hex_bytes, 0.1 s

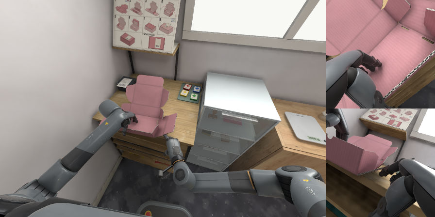R 12 631 323, -30 77 57, 4 -58 81, 70, tips 17 -13 122, 29 103 125, 6 44 75, -13 40 67. L -198 597 411, -9 98 -18, -34 -20 -92, 96, tips 18 9 122, 29 -106 124, 6 -108 124, -18 -107 121. Base. Camera 1377, 0 73 68, 100 0 0

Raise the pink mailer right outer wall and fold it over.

8518897EC88686A85245980080080080781D7EF8008008008008008008008008008008008001ED800800800800800800800800800800800800800800800
